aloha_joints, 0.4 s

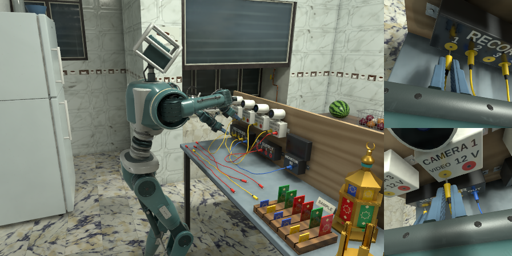R joints 94 -11 -108 60 48 -61 -81, 637 129 220, 79 6 -60, -6 -98 -18, 11. L joints 88 45 -127 83 9 -22 -67, 645 275 76, 79 -14 -60, -5 -99 16, 11. Torso joints 428. Base. Camera -339 -1305 663, 39 87 -29, 91 -41 0
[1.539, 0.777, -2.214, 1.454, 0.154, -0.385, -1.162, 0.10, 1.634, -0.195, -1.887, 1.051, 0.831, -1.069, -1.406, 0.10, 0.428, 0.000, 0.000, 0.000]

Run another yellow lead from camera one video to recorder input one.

[1.555, 0.726, -2.243, 1.383, 0.211, -0.346, -1.174, 0.00, 1.616, -0.207, -1.876, 0.968, 0.851, -1.017, -1.469, 0.00, 0.428, 0.000, 0.000, 0.000]
